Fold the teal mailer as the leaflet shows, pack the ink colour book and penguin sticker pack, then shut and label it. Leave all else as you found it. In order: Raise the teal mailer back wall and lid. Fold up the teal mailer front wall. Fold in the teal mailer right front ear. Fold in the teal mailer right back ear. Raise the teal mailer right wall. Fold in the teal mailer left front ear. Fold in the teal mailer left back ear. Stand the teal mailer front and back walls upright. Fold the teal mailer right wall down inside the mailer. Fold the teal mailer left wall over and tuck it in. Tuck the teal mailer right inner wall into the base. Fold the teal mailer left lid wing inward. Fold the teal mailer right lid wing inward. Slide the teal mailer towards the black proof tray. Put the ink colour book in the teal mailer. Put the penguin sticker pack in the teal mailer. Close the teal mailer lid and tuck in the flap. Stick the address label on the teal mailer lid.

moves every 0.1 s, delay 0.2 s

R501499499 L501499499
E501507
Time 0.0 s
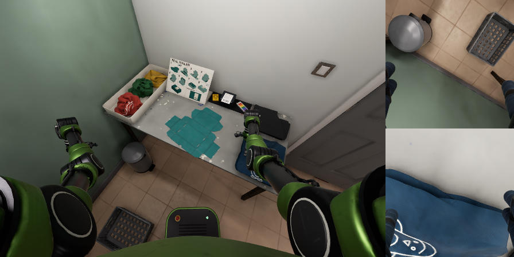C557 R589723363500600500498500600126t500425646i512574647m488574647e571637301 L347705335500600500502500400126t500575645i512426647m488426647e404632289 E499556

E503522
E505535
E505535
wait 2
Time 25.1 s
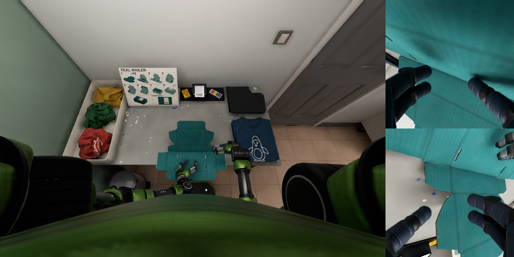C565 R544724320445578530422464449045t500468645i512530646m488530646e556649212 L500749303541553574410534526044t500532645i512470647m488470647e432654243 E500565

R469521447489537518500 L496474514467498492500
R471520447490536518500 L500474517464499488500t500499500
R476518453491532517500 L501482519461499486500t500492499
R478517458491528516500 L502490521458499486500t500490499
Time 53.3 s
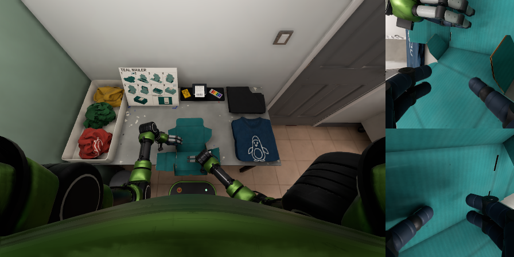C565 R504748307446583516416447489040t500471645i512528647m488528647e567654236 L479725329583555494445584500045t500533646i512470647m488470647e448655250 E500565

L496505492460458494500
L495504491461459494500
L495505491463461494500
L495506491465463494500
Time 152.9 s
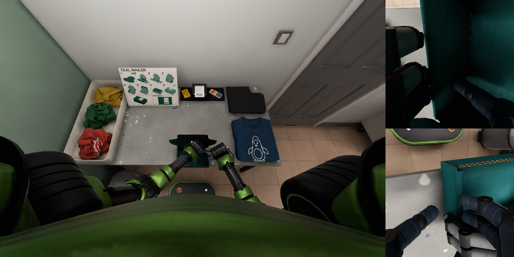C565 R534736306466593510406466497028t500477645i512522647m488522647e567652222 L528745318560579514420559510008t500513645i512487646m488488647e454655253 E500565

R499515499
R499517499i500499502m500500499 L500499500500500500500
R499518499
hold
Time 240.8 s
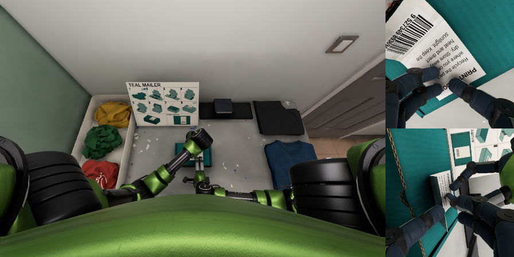C565 R510699293493542590507410543010t500490642i512516646m488517646e599646242 L509707316514599495431513571008t500507641i512480645m488484646e450655248 E500565

R499498496489500500500t500489505
R499498496491500500500 Lm500499501
R500499494493500500500
R500499493
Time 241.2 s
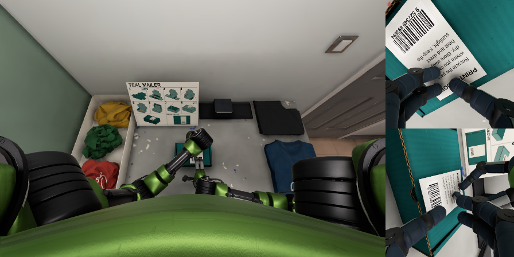C565 R509699291492557582506418557014t500485644i512516646m488517646e598646237 L509707316514599496430513571008t500508641i512480645m488484646e449655249 E500565

R500500492499500499500 Lt500510504
R500500494501501499500
hold
R500500499501500500500 Lm500499500
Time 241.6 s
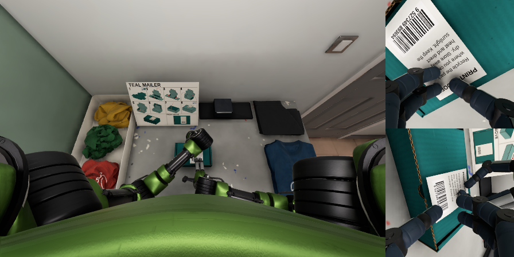C565 R509698289492562578506422562017t500482646i512516646m488517646e599645237 L509707316514599496430513571009t500508641i512480645m488483646e450655249 E500565

hold
Li500499501
hold
Li500500501
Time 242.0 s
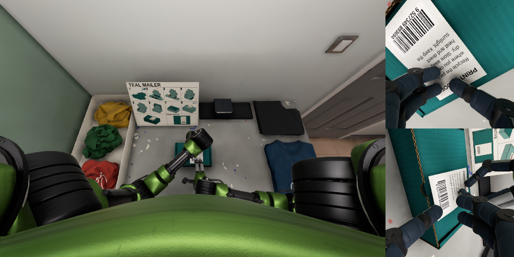C565 R509698288492561579506421561017t500482646i512516646m488517646e599645239 L509707316514599496430513571009t500508641i512480645m488483646e449655249 E500565

Lt500509504m500501500
Li500501501
R499500501
R499500502
hold
Li500500501
R499501501
hold
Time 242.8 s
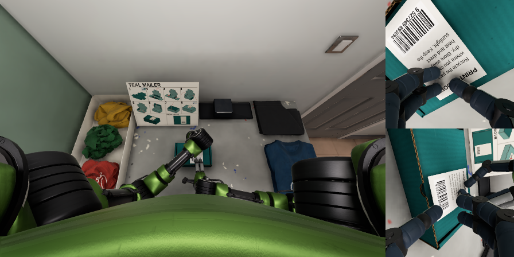C565 R509698288492560579506421561017t500482646i512516646m488517646e599645238 L509707316514599496430513571009t500508641i512480645m488483646e449655249 E500565

Lt500510504
R509498504498499500500t500491500i500509500m500508500 L499505498502500503500
R527494509495496500500t500488500i500512500m500511500 L501499495503500509500m500499500
R544491513492494500500t500490500 L502493492504500513500
R549489512492493501500i500506500 L502489490504500511500
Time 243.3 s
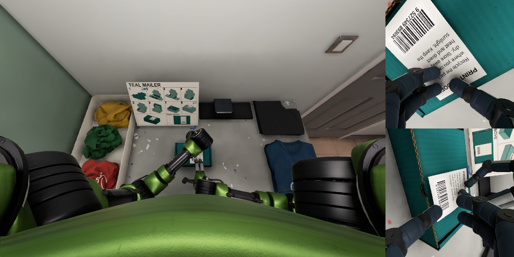C565 R510698288492561579506421561020t500481646i512518646m488518646e599645238 L509707316514599496430513571009t500508641i512480645m488483646e450655249 E500565

R546489509493494501500m500503500 L501486490503500508500t500506502i500502500
R541490507495495501500 L498485488
R538491507495495500500 L495486484500500501500
R537493508496496500500 L492488479499500499500
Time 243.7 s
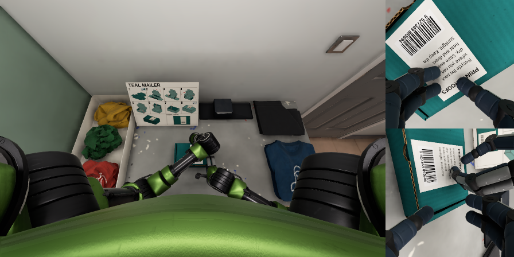C565 R524695291486568572502427569039t500471646i512528646m488527646e602637214 L509704313501600500430501571019t500518645i512480646m488482646e451655249 E500565

R537492508497496499500 L490492475499500498500
R539492508497496499500 L490496471
R539489506497496499500 L491503473
R540486505497497498500 L494511479
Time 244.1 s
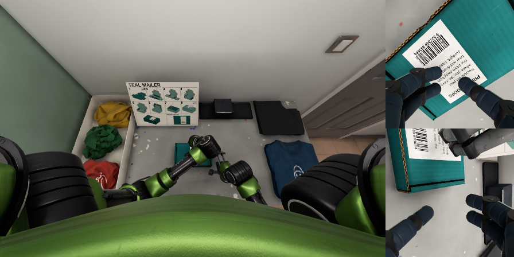C565 R538693294482572567498431573040t500471646i512528646m488528647e582634191 L508700307501600500430500571020t500519645i512482646m488482646e448655247 E500565

R535484502497498497500 L496519488
R526483501498499495500 L500525497
R515487500499500495500 L501525503
R504495500 L502520504
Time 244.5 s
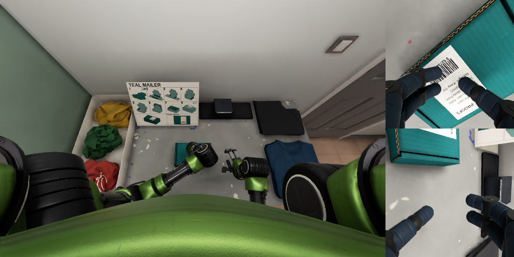C565 R551688296480574564494434575040t500471646i512528646m488528647e551635188 L506702300502600500430501571020t500519645i512482646m488482646e443655244 E500565

R499501500500501499500 L502511503i500500501
L501506502t500502502
L501499502m500499501
L501492502t500502503i500499501
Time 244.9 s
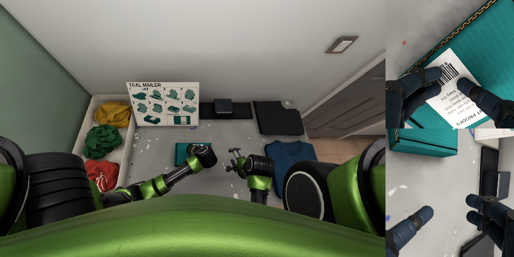C565 R555686296483575563491435575040t500471646i512528646m488528647e550635189 L506707301501600501429500571018t500518644i512482646m488483646e444655245 E500565

R500500502 L501484501t500503503
L499475500t500502501
L495471499t500500499
L490471499t500499499
